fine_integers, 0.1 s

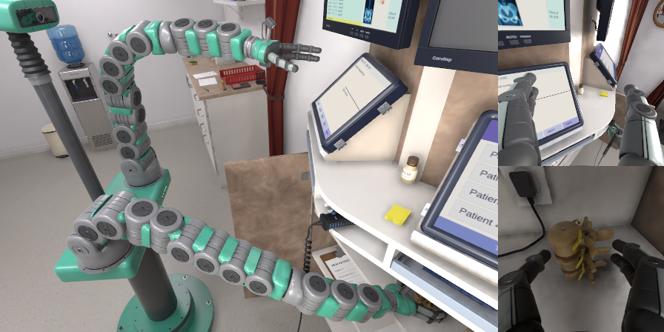R 1069 -377 47, 93 21 -30, 22 -98 0, 92, tips 0 -55 145, 12 54 147, -12 54 147. L 729 -93 699, 82 -54 -17, -55 -83 0, 126, tips 0 75 146, 12 -74 147, -12 -74 147. Camera 585 -847 878, -3 83 -55, 100 -2 -8
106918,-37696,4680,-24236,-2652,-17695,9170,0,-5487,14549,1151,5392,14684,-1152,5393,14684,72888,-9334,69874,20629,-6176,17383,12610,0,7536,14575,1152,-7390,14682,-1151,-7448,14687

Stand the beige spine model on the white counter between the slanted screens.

107124,-37555,4655,-24124,-2640,-17859,8802,0,-5346,14551,1152,4992,14684,-1152,4993,14684,72894,-9286,69874,20633,-6175,17378,12610,0,7525,14580,1152,-7366,14705,-1151,-7438,14694
